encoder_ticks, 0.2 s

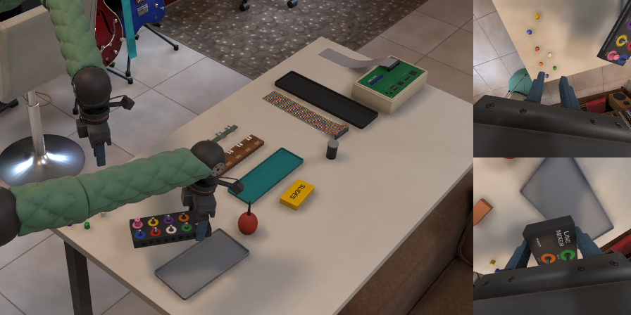R joints 101 14 -112 58 -68 84 24, 989 -53 951, -10 -3 -100, 27 -96 0, 74. L joints 113 32 -105 105 107 -82 89, 744 48 1070, 1 0 -100, 34 -94 1, 28. Torso joints 610. Camera 1021 -1300 2228, 3 76 -65, 100 0 6
3198,2208,772,2710,1270,3006,2326,74,3329,2412,857,3237,3261,1109,3060,28,610

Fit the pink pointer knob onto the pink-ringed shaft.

3160,2153,782,2578,1244,3029,2065,64,3331,2416,857,3241,3263,1107,3061,28,610
